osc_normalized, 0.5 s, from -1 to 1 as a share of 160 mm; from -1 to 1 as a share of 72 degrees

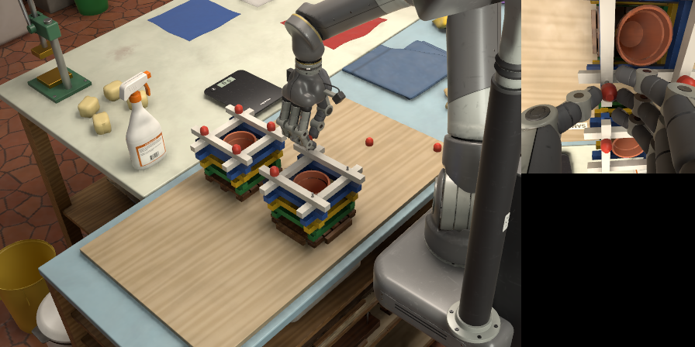R 536 -79 210, 0 7 -100, 4 100 7, 16, tips 0 -19 175, 30 17 177, 0 20 178, -30 17 177. Base. Camera -416 905 1244, 58 -50 -64, -70 -71 -9

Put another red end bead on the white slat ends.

[-0.008, -0.004, -0.078, 0.005, -0.004, 0.001, 0.98, 0.000, 0.000, 0.000, 0.000, 0.000, 0.000, 0.000, 0.000, 0.000, 0.000, 0.000, 0.000, 0.000, 0.000, 0.000]
